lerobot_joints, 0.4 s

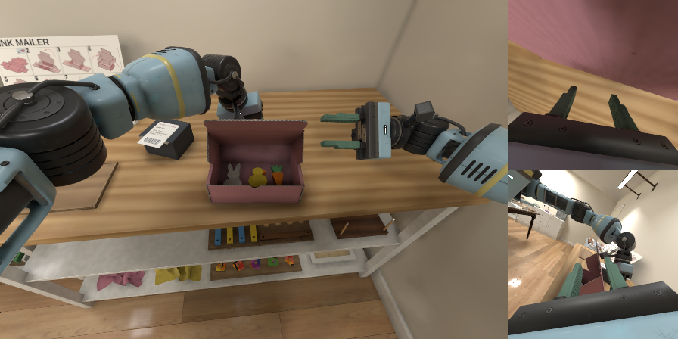R joints 99 52 -78 86 -4 62 41, 544 -150 215, -7 99 8, 75 0 66, 40. L joints 123 4 -103 45 -69 61 34, 700 2 95, 21 -34 -92, 9 94 -33, 60. Torso joints 386. Base. Head 0 47. Camera 202 -1 468, 68 0 -73, 0 -100 0
{"right_j1.pos": 99.1, "right_j2.pos": 52.2, "right_j3.pos": -77.8, "right_j4.pos": 85.7, "right_j5.pos": -3.9, "right_j6.pos": 61.8, "right_j7.pos": 41.4, "right_grip.pos": 37, "left_j1.pos": 122.6, "left_j2.pos": 4.1, "left_j3.pos": -103.5, "left_j4.pos": 44.8, "left_j5.pos": -69.2, "left_j6.pos": 61.3, "left_j7.pos": 33.8, "left_grip.pos": 55, "t1.pos": 385.8, "forward.pos": 0.0, "left.pos": 0.0, "turn_left.pos": 0.0, "pan.pos": 0.0, "tilt.pos": 47.0}

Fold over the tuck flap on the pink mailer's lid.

{"right_j1.pos": 98.4, "right_j2.pos": 51.6, "right_j3.pos": -77.4, "right_j4.pos": 84.9, "right_j5.pos": -2.6, "right_j6.pos": 62.5, "right_j7.pos": 41.6, "right_grip.pos": 37, "left_j1.pos": 122.7, "left_j2.pos": 4.3, "left_j3.pos": -103.6, "left_j4.pos": 45.3, "left_j5.pos": -69.4, "left_j6.pos": 61.1, "left_j7.pos": 34.2, "left_grip.pos": 55, "t1.pos": 385.9, "forward.pos": -0.1, "left.pos": -0.1, "turn_left.pos": 0.0, "pan.pos": -0.1, "tilt.pos": 46.9}
